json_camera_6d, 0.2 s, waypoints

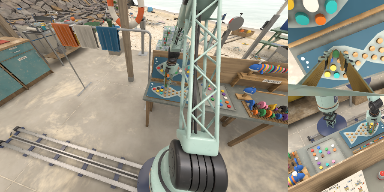R 249 -135 1089, 0 68 73, 73 50 -47, 30. Base. Camera 772, 0 -68 -73
{"arm": {"position": [0.249, -0.135, 1.089], "rotation": [0.687, -0.530, 0.497, 0.727, 0.500, -0.471], "gripper": 0.030}, "base": [0.000, 0.000, 0.000]}

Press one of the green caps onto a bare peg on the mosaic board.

{"arm": {"position": [0.250, -0.136, 1.089], "rotation": [0.688, -0.530, 0.496, 0.726, 0.504, -0.468], "gripper": 0.000}, "base": [0.000, 0.000, 0.000]}
